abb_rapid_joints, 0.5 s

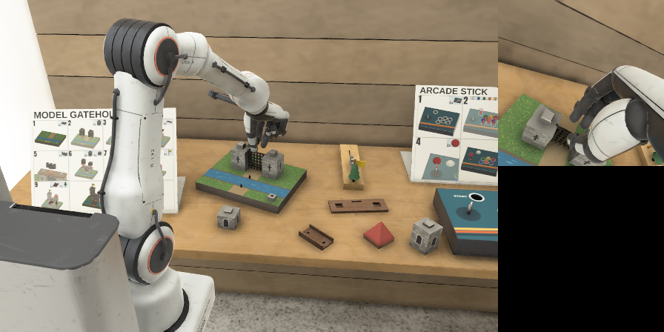R joints 16 9 115 21 17 -24, 661 -116 127, 12 11 -99, 96 -28 8, 16, tips 21 47 177, 34 85 178, 9 85 178, -14 57 94, -30 56 84. Torso joints 457. Base. Camera -521 -351 794, 83 18 -53, 21 -98 -1
MoveAbsJ [16.2,9.1,115.4,21.3,17.0,-24.2], vmax, fine, tool0;
g_MoveTo 16.4;
Set_thumb [21.3,47.5,176.8];
Set_index [33.9,85.2,178.2];
Set_middle [8.7,85.2,177.8];
Set_ring [-14.2,56.9,94.1];
Set_little [-30.0,55.6,84.1];
Set_torso [456.6];
Set_base [0.0,0.0,0.0];

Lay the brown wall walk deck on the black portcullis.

MoveAbsJ [16.6,5.9,112.8,13.1,23.6,-19.4], vmax, fine, tool0;
g_MoveTo 16.1;
Set_thumb [21.3,47.3,176.8];
Set_index [33.9,85.2,178.1];
Set_middle [8.7,85.4,177.8];
Set_ring [-14.3,57.0,94.0];
Set_little [-29.7,55.6,84.0];
Set_base [0.0,-0.2,0.0];
